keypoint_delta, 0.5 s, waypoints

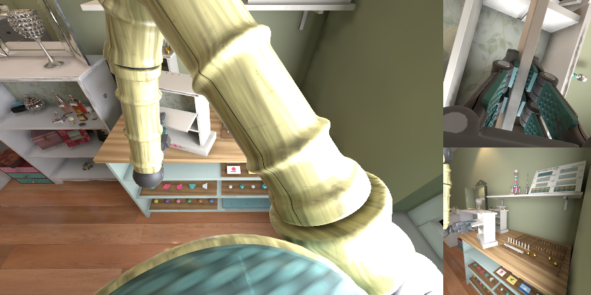R -234 411 537, -8 -13 99, -7 -99 -13, 9. Base. Camera 614, 0 73 69, 100 0 0

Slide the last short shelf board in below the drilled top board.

R506495504497501499499519503 B500500500
